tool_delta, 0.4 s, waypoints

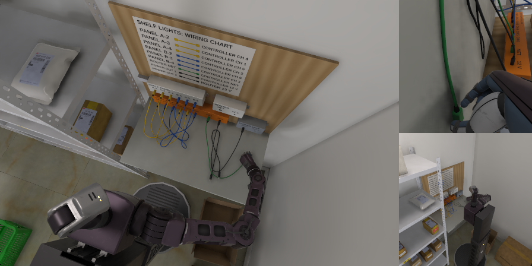R 274 1113 251, 44 71 55, -78 0 62, 12, tips 12 22 105, 13 57 105, 6 36 62, -9 34 55, -18 33 50. Base. Camera 1977, 1 94 33, 100 -1 0

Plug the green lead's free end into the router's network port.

R504500504500500500500t500500500i500500500m499500500r500500499l500500500 B500500500
